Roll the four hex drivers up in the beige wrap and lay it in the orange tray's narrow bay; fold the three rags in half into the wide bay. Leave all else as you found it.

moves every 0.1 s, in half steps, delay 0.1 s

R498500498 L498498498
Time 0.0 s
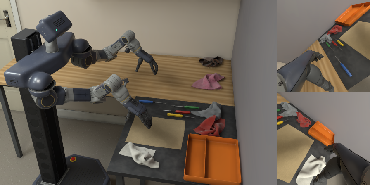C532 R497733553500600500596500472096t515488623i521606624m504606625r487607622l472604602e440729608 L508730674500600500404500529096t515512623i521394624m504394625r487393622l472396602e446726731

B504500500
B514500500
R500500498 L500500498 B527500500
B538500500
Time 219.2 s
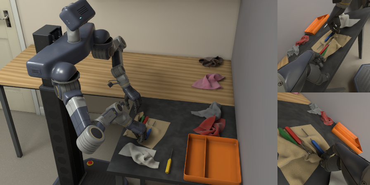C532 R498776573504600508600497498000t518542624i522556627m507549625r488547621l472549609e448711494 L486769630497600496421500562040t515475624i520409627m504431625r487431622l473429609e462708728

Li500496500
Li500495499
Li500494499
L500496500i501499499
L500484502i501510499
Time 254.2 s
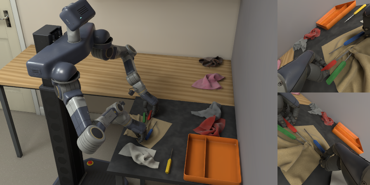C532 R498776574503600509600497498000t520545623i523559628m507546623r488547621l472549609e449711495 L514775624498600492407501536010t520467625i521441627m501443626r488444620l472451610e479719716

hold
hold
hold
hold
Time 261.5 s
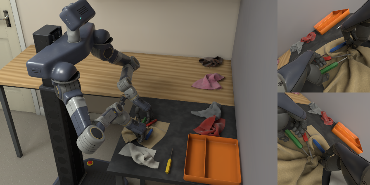C532 R498776573503600509600497498000t520545623i522559628m507545623r488547621l472549609e448710494 L504775609501599489405505532028t515475624i521431625m504432625r487431622l472429610e484733702

hold
Lt500499501i500503500m500503500r500503500l500503500
Lt500496501i500505500m500505500r500505500l500506500
Li500505500m500505500r500505500
Lt500494500i500506500m500505500r500505500l500506499
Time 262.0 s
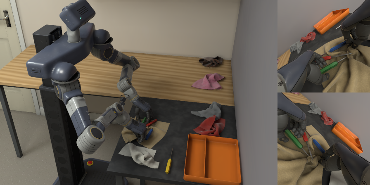C532 R498776573503600509600497498000t520545623i522559628m507545623r488547621l472549609e448711494 L504776609501599489405505532026t515475624i521433626m504433625r487433622l472431610e484733702

Lt500494500i500506500m500505500r500505500l500507499
Lt500494500i500506500m500505500r500505500
Lt500495498i499503499m500502499r500507500l501505500
Lt502477492i499512496m500507497r500507500l501505500
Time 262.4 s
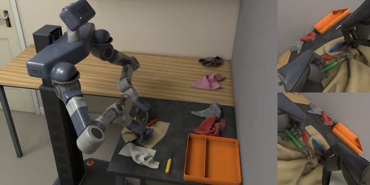C532 R498776573503600509600497498000t520545623i522559628m507545623r488547621l472549609e448710494 L504776609501599489405505532015t515470625i522440626m504440626r487440622l472440609e484733702

Lt504463483i499520492m500511495r501506498
Lt505457478i499524490m500512495r501508497l500502500
hold
Li498524489m501511495r501507497
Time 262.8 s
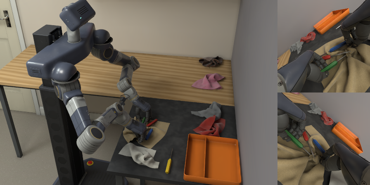C532 R498776573503600509600497498000t520545623i522559628m507545623r488547621l472549609e448711494 L504776609501599489405505532011t516468625i521441626m503442625r487443622l473445609e484733702

L500500500
hold
hold
hold
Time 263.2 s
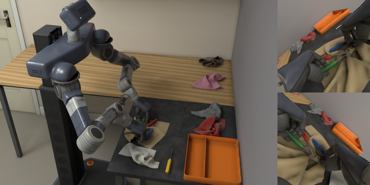C532 R498776573503600509600497498000t520545623i522559628m507545623r488547621l472549609e448710494 L504776609501599489405505532011t518467625i524441626m504442625r487444622l473445609e484733702

hold
L501494510500498498500
L504490520
L506490523
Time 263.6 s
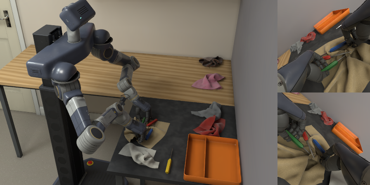C532 R498776573503600509600497498000t520545623i522559628m507545623r488547621l472549609e448710494 L504775610502599489405505532011t518468625i524441626m504442625r487444622l473445609e484732703

L506494525
L506496525
L508494525
L508494527
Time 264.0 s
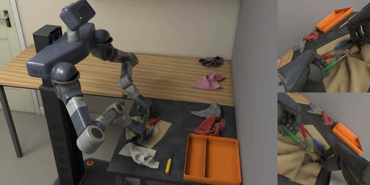C532 R498776573503600509600497498000t520545623i522559628m507545623r488547621l472549609e448710494 L506774615502599489405505531011t518468625i524441626m504442625r487444622l473445609e482728708

L508496529
L508498529t501458478r501505498
L508498529e488468527
L504498520
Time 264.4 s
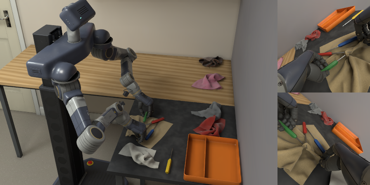C532 R498776573503600509600497498000t520545623i522559628m507545623r488547621l472549609e448711494 L508773621502599489405505531011t518468625i524441626m504442625r488444622l473445609e479723714

hold
hold
hold
hold
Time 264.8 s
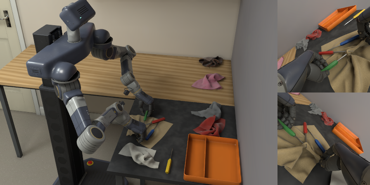C532 R498776574503600509600497498000t520545623i522559628m507545623r488547621l472549609e449711494 L508773623502599488405505531011t519467625i524441626m504442625r488444622l473445609e478720716

Lt499458478i495525488m501511494
hold
hold
L502500504
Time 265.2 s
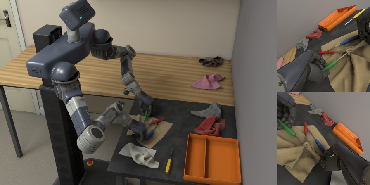C532 R498776574503600509600497498000t520545623i522559628m507545623r488547621l472549609e449711494 L508773623502599488405505531011t518467625i522440626m504442625r488444622l473445609e478720716

hold
hold
hold
hold
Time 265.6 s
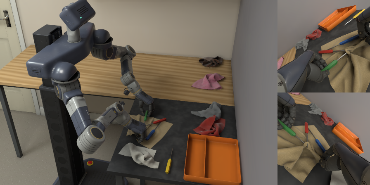C532 R498776574503600509600497498000t520545623i522559628m507545623r488547621l472549609e449711494 L508773623502599488405505532011t518467625i522440626m504442625r488444622l473445609e478720716

Lt498459478m501511495r500503499
hold
hold
hold
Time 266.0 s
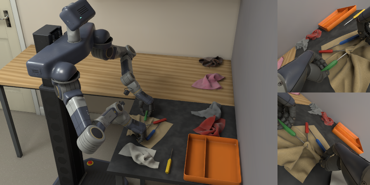C532 R498776574503600509600497498000t520545623i522559628m507545623r488547621l472549609e449711494 L508773623502599488405505532011t518467625i522440626m505442625r488444622l473445609e478720716

hold
hold
hold
Lt497459478
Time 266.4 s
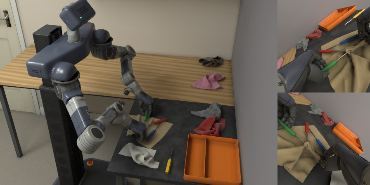C532 R498776574503600509600497498000t520545623i522559628m507545623r488547621l472549609e449711494 L508773623502599488405505532011t518467625i522440626m505442625r487444622l473445609e478720716

hold
hold
hold
hold
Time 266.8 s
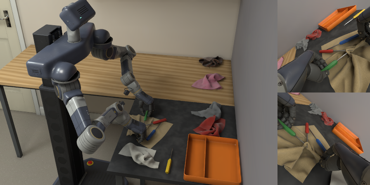C532 R498776574503600509600497498000t520545623i522559628m507545623r488547621l472549609e449711494 L508773623502599488405505532011t518467625i522440626m505442625r487444622l473445609e478720716

hold
hold
hold
hold
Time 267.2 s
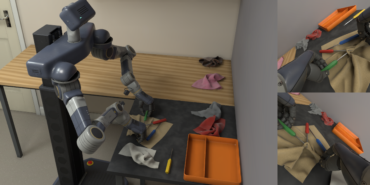C532 R498776574503600509600497498000t520545623i522559628m507545623r488547621l472549609e449711494 L508773623502599488405505532011t518467625i522440626m505442625r487444622l473445609e478720716

Lt496459478
hold
hold
hold
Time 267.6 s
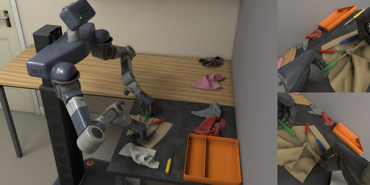C532 R498776574503600509600497498000t521545623i522559628m507545623r488547621l472549609e449711494 L508773623502599488405505532011t517467625i522440626m505442625r487444622l473445609e478720716

hold
hold
hold
hold
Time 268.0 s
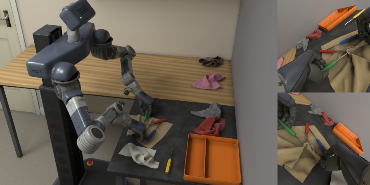C532 R498776574503600509600497498000t521545623i522559628m507545623r488547621l472549609e449711494 L508773623502599488405505532011t517467625i522440626m505442625r487444622l473445609e478720716

hold
hold
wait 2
Rm498494496
Lt495459478m500512494
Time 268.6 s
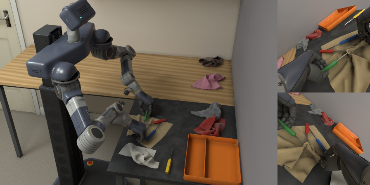C532 R498776574503600509600497498000t521545623i522559628m507545623r488547621l472549609e449711494 L508773623502599488405505532011t517467625i522440626m505442625r487444622l473445609e478720716

hold
hold
Rm500499500
Rt501536478
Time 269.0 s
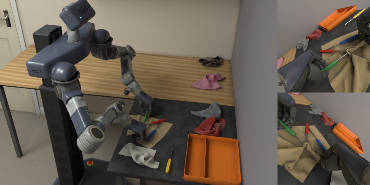C532 R498776574503600509600497498000t520546623i522559628m505540619r488547621l472549609e449711495 L508773623502599488405505532011t517467624i522440626m504442625r487443622l473445609e478720716

Ri496466484
Ri496465484
Rm500499500
hold
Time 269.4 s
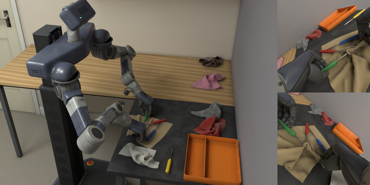C532 R498776574503600509600497498000t520547623i522560628m505539620r488547621l472549609e449711495 L508773623502599488405505531011t517467624i522440626m504442625r487443622l473445609e478720716

hold
hold
L505498516
L508498529
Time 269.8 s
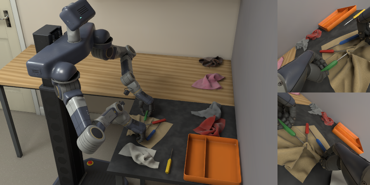C532 R498776574503600509600497498000t520547623i522560628m505538620r488547621l472549609e449711495 L508773623502599488405505532011t517467624i522440626m504442625r487443622l473445609e478720716

L511498535
L513498539
L515500541502498498500
L515500539t504459478i498524489m500511495r501506497
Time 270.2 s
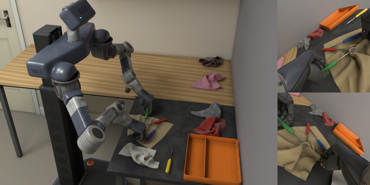C532 R498776575503599510600497499000t522549622i523561628m505538620r488547621l472549609e449711495 L510773628502599488405506532011t517467624i522440626m504442625r487443622l473445609e475715721

L510498527
hold
hold
hold
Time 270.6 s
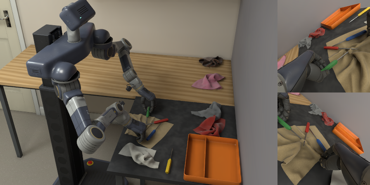C532 R498776574503599510600497498000t522549622i523561628m505538620r488547621l472549609e449711495 L511773631502599487405506532010t519466624i519440626m503442625r488444621l473445609e471711724

hold
Lt500461479i500525488m501512494r500504498
hold
hold
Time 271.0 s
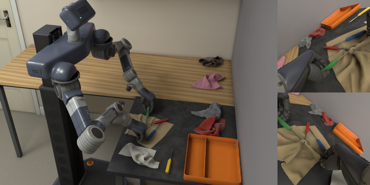C532 R498776574503600509600497498000t522549622i523561628m505538620r488547621l472549609e449711495 L511773632502599487405506532010t520466624i522440626m503442625r487444621l473445609e471711724

hold
hold
hold
Lt498460479i496525489
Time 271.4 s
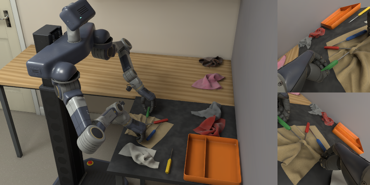C532 R498776574503600509600497498000t522549622i523561628m505538620r488547621l472549609e449711495 L511773632502599488405506532010t520466624i523440626m503442625r487444621l473445609e471711724

hold
hold
hold
Lt497461479
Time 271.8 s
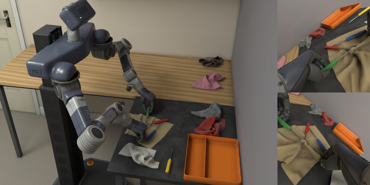C532 R498776574503600509600497498000t522549622i523561628m505538620r488547621l472549609e449711495 L511773632502599487405506532010t520466624i523439626m503441625r487444621l473445609e471711724

hold
hold
hold
Lt496461479
